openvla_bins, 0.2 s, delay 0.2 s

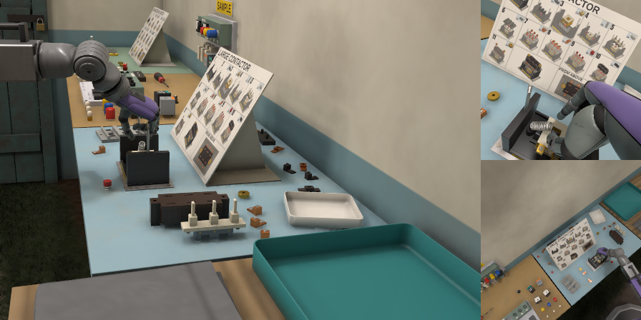R -237 -60 1264, -15 80 58, 95 -6 32, 10, tips 15 27 122, 15 68 123, 7 36 86, -9 31 78, -18 33 70. Base. Camera 479, 5 -94 -34

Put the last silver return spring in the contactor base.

128 132 133 128 128 128 28 128 128 128 128 128 128 128 128 128 128 128 128 128 128 128 128 128 128
